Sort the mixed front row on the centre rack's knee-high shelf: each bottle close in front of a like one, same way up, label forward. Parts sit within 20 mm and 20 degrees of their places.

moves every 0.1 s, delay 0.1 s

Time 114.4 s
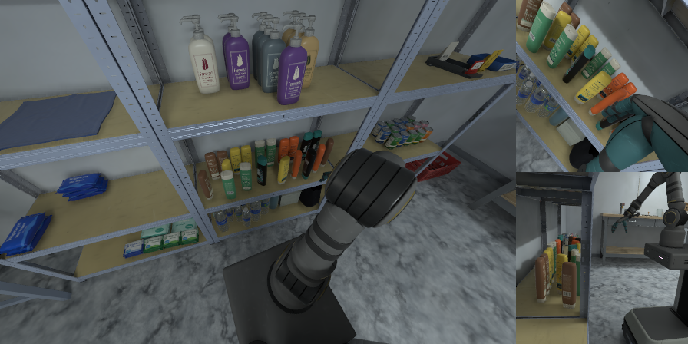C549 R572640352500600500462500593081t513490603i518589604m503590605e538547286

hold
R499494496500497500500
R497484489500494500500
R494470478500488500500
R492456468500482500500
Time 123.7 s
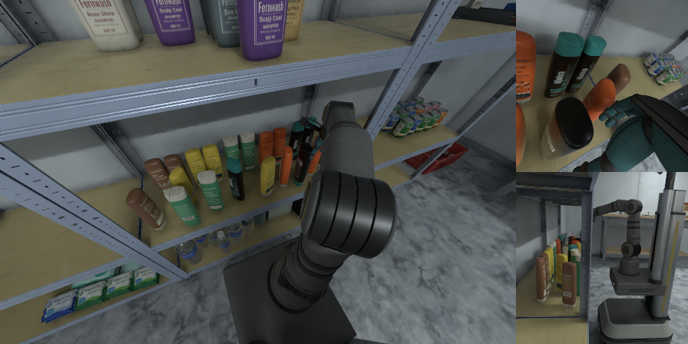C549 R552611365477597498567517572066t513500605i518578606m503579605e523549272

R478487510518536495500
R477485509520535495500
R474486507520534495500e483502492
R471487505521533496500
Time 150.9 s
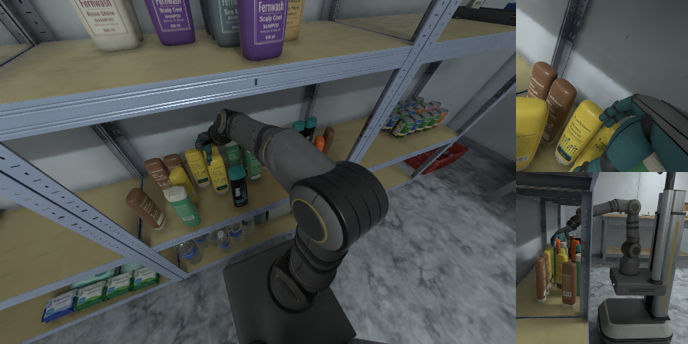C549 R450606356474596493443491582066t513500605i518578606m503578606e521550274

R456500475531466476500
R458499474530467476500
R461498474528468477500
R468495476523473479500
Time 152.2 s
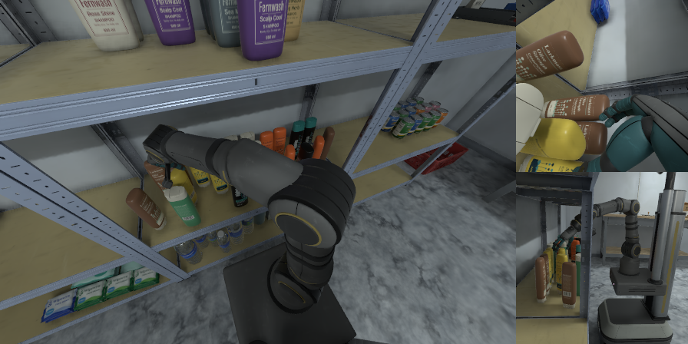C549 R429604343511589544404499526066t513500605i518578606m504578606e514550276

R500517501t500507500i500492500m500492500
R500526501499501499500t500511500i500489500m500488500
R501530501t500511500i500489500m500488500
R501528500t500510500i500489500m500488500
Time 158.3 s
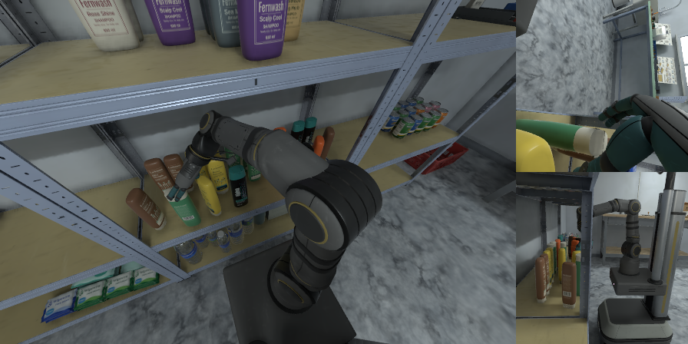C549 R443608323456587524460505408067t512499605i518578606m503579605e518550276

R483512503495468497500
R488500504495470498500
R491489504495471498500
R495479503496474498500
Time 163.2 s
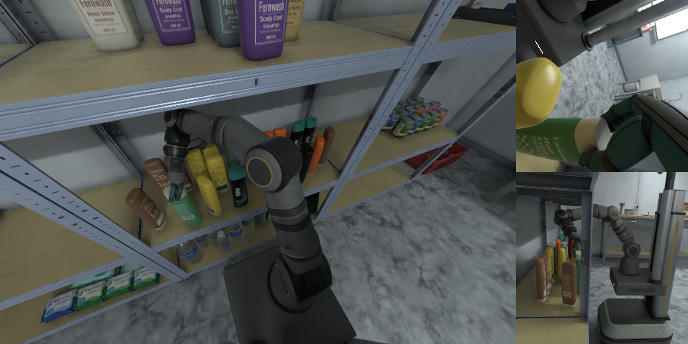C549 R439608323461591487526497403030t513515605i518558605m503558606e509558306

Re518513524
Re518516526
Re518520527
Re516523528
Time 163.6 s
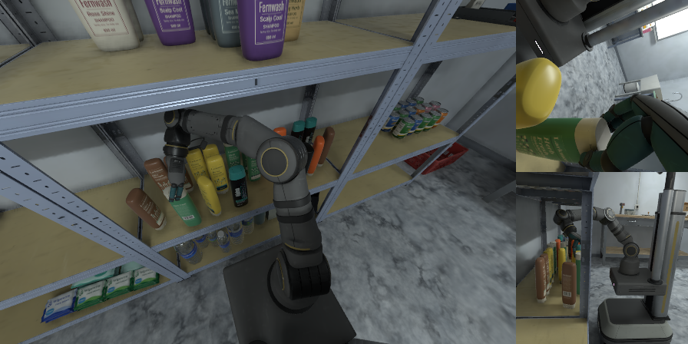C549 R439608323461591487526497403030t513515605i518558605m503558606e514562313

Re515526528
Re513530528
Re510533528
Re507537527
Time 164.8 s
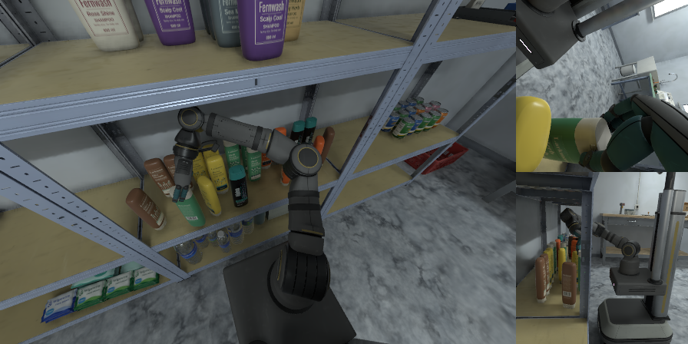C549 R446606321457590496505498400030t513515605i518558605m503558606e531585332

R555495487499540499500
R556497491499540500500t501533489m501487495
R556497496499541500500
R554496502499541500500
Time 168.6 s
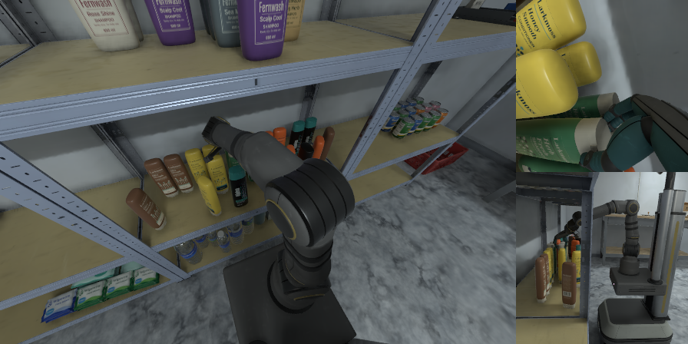C549 R480610373539591518459499591031t513515604i518558605m504558606e517547279

R501499498t499499500i500502500m500502500
R501494499t499499500i500502500m500503500
R501487499t500498500i500503500m500503500
R500480500t500494500i500508500m500509500
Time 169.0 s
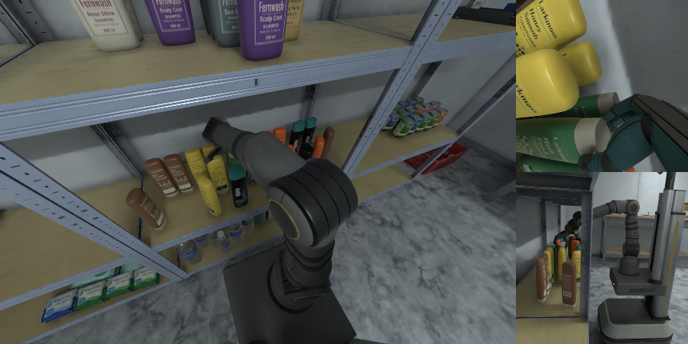C549 R477613371539591518460499592036t513512605i518561605m504560606e514550276

R501477501500501500500t500490500i500513500m500514500
R508480504502507501500t500488500i500516500m500516499
R517487506504514501500t500492500i500511500
R530495509505524503500
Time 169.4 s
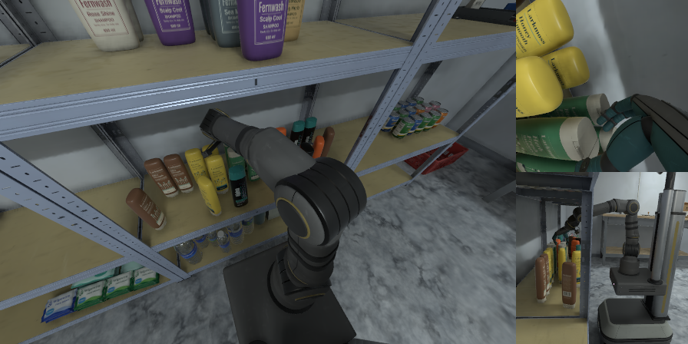C549 R478607371539591517461499592056t513504605i518573606m504573606e517550276

R540502511506533504500
R547506513507538506500e485502501
R551506515507541508500
R552505516508541510500
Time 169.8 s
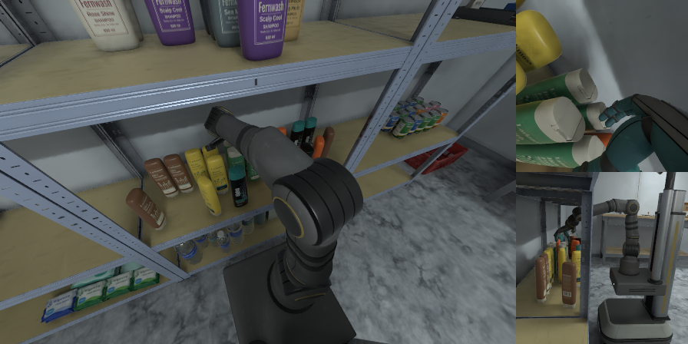C549 R488607373539591511490492599066t513500605i518578605m504579605e515550276

R553503517509541512500
R554502516510540513500e479506508
R555500516512540514500e481507510
R557499516514541515500e483507513
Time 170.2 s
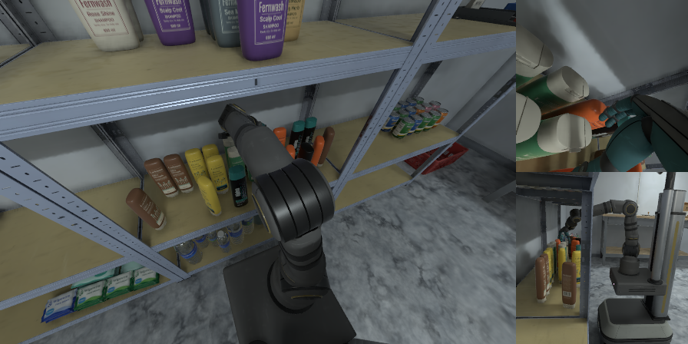C549 R504608378531595503534485593066t513500605i518578605m504579605e508552278

R558498515516541515500
R559497514518541516500
R560495512520540516500
R560494510521539515500
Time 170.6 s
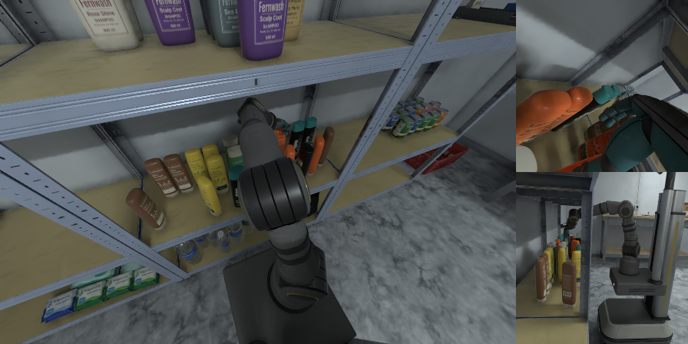C549 R521608382518598508572482566066t513500605i518578605m504579605e503554282

R560493508522538514500e494506516
R560493506524537513500e496506515
R559493504525536512500e496506514
R558494501527535509500e493507513
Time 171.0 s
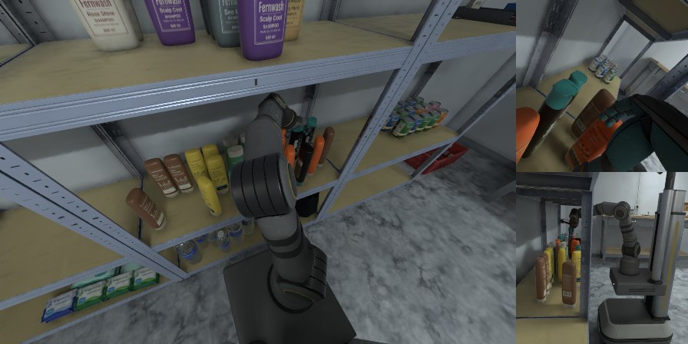C549 R542603388509596525595484528066t513500605i518578605m504579605e504553289

R555496499527533507500e489509513
R548497497525529503500e486511512
R538499496522523501500
R524499497515515499500
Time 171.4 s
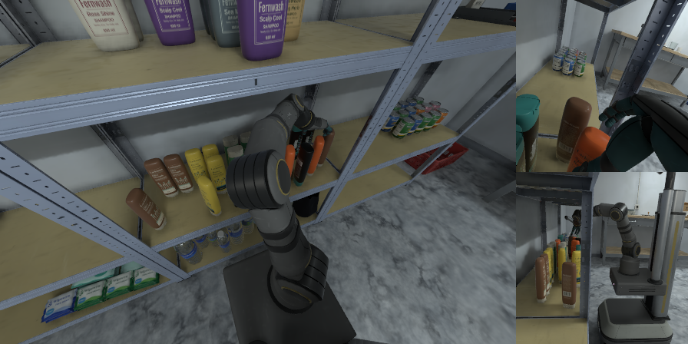C549 R556604386514587548599491488066t513500605i518578605m504579605e498558291

R513500498508508499500
hold
R502500500
hold
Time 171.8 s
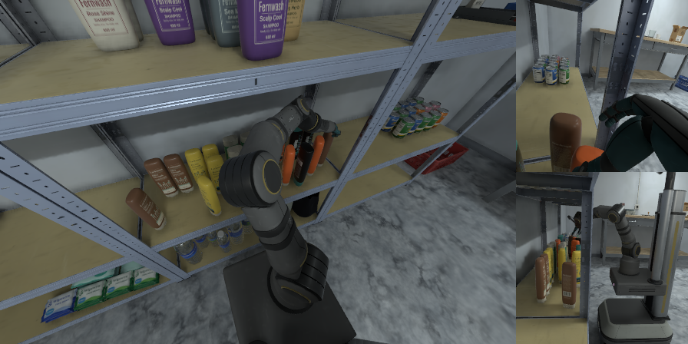C549 R565600388521580556597493475066t513500605i518578605m504579605e499557295

hold
R500509500500496500500t500505500i500495500m500494500
R500519500500493500500t500510500i500489500m500489500
R501528500500492501500t500511500i500489500m500488500
R501532500t500511500i500489500m500488500
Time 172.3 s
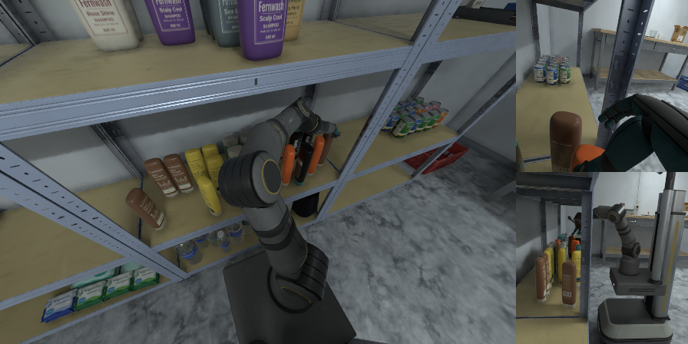C549 R565602388519580557597492477058t513503605i518574606m504574605e498557295

R501530500t500510500i500488500m500488500
R500525500t500510500i500488500m500488500
R500516500t500510500i500488500m500489500
Rt500497500i500494500m499500500
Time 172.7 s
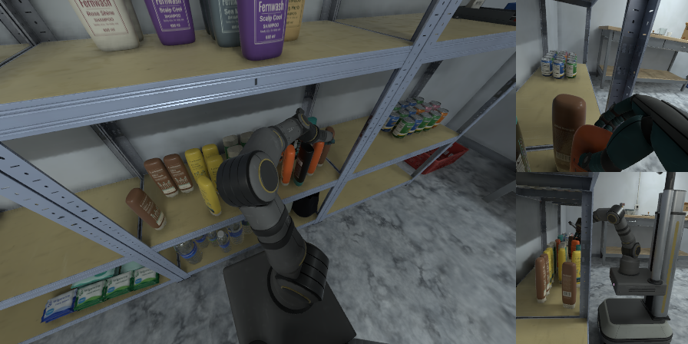C549 R565611389516580558598493482032t513515605i518560606m504559605e497558296

Rt499511498i499493498m500498499
Rt500525493i499487495m500494497
Rt502535488i499481492m500490496
R500500500
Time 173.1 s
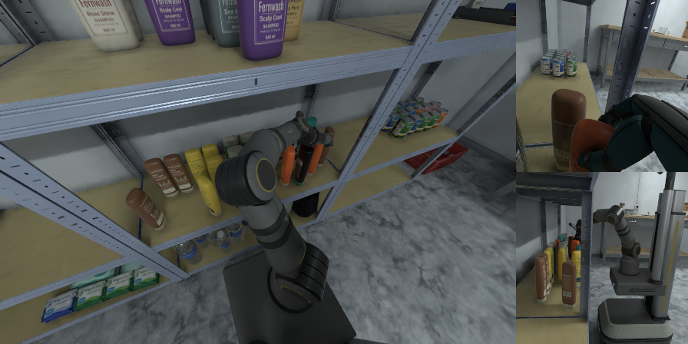C549 R563617385516580558598493481030t514516605i518557606m504558605e493562295

R500495500t501533488i499478492m500488496
R500490501
R501489501
hold
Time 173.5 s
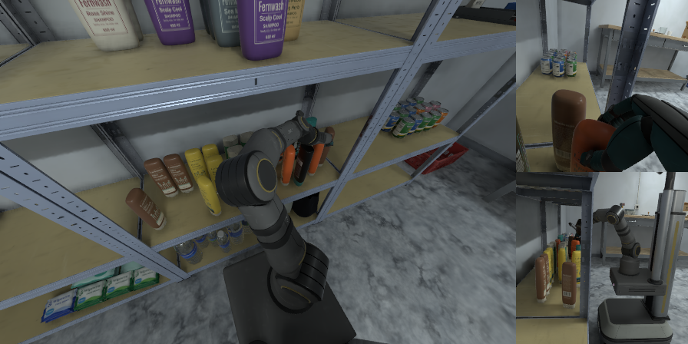C549 R565612388516580558598493482029t512516605i519557605m503558605e497559296

hold
hold
R500498500
Rt505533488m501487495
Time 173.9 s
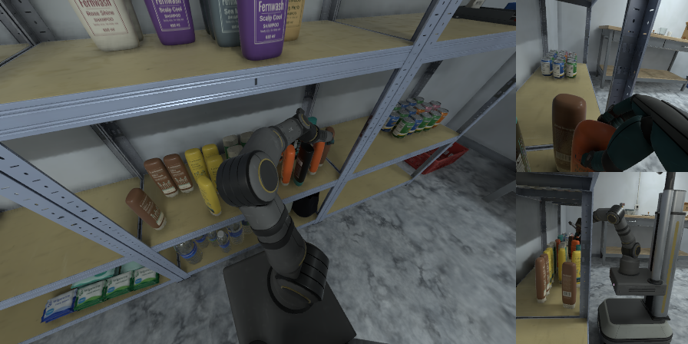C549 R565611389516580558598493482029t511516605i519556605m503558606e497558296

R500497499500499500500
R503490494500493500500
R506482489500485500500
R508473483500476500500
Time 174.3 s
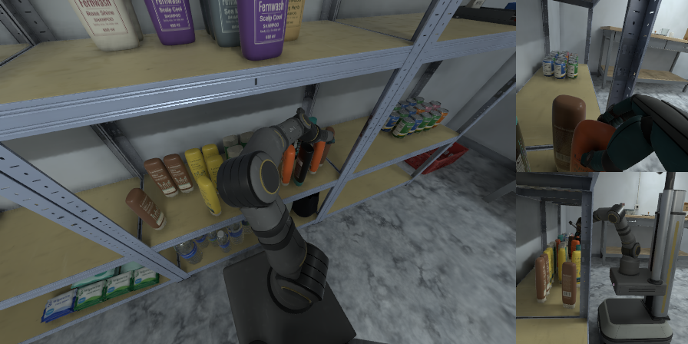C549 R566609388514580558599493485029t512516605i519556605m504558606e498558295

R510468479500471500500
R510471477499470500500t506533488
R510477477499472501500
R508484476499475501500
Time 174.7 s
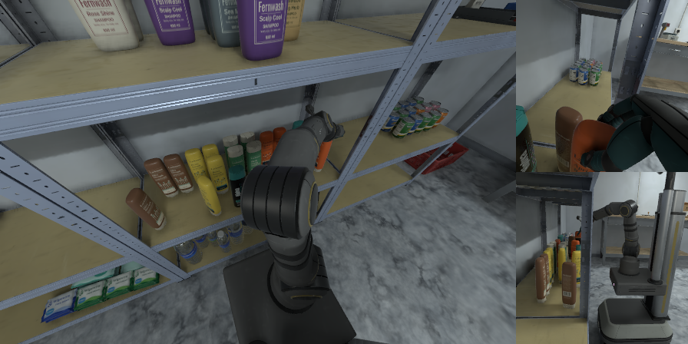C549 R565603379498580560599493513029t512516605i519556605m504558605e505552278

R505486473499477501500
R501488467499477500500
R497490461500476500500
R490493456500473500500
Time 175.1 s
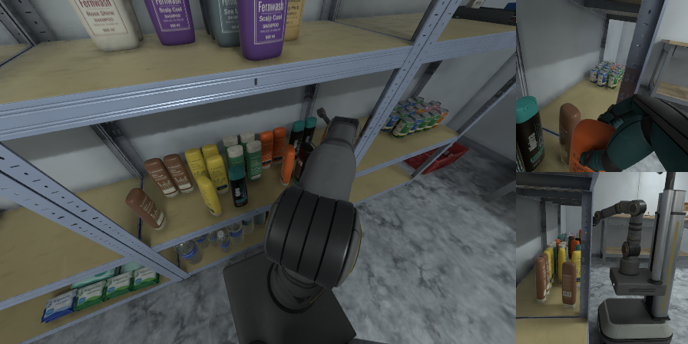C549 R565599370482581556592494538029t513516605i519556606m504558605e512550266

R483497453500469500500
R473501457500467500500
R465504464500465501500
R456506475500464501500
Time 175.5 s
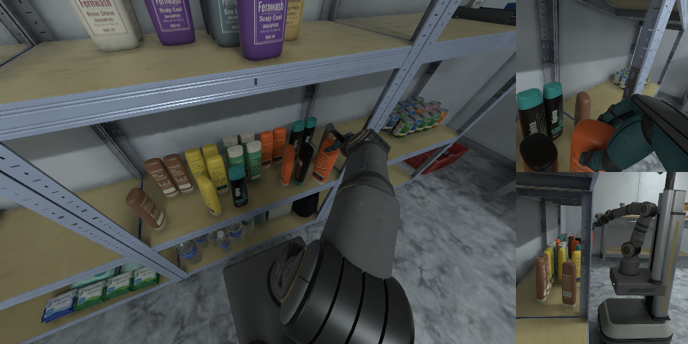C549 R559598356466581548576494564029t513516605i519556606m504558605e516553251

R448507484500463501500e519507479
R441508493500464500500e516503492
R436509500499465500500e515499502
R434510508499466500500e517495512
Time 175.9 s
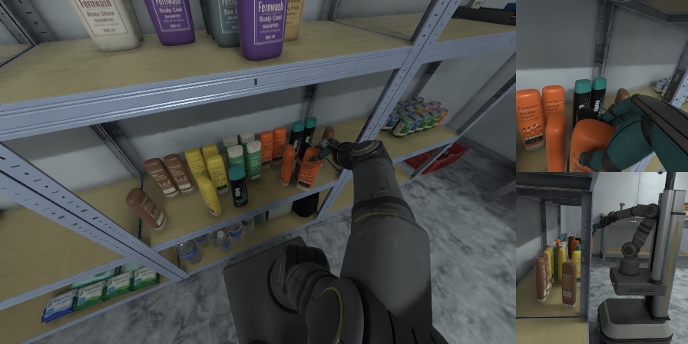C549 R543601351450580532547494588029t513516605i519556606m504558605e521556242

R434511514499468500500e517491523
R438511521500469500500e514487537
R446512527500470500500e510486549
R458513534500472500500
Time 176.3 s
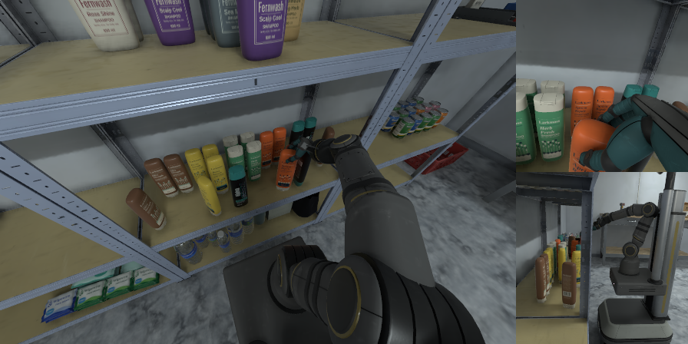C549 R523605355442581513515495599029t514516605i519556606m504558605e526553247

R470514540500473500500
R481515548500473500500
R490516554500474500500
R496516554500477500500
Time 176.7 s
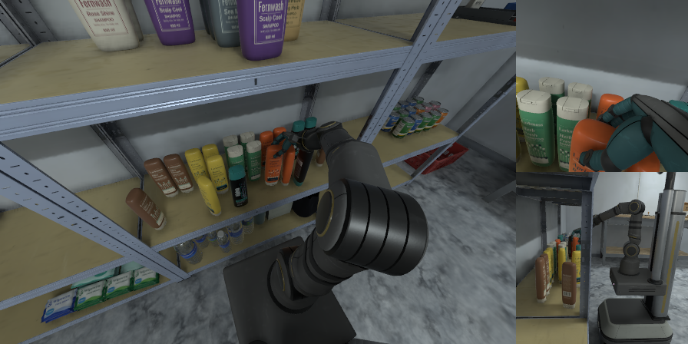C549 R514609366441581495486495599029t514516605i519556606m504558605e527550268

R498515547500482500500
R499514531500488500500
R500513517
R500510506
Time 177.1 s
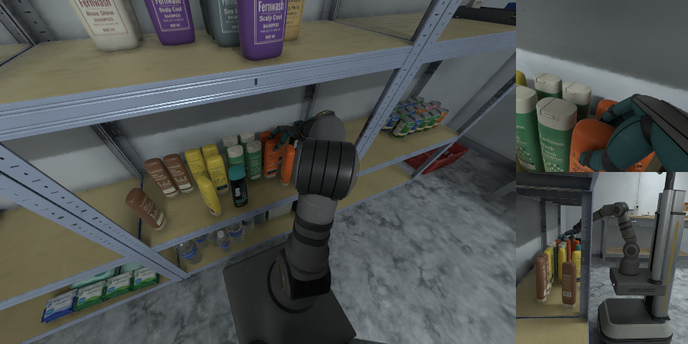C549 R516610382444581483466496594029t514516605i519556606m504558605e527550295

R500508502
hold
hold
hold
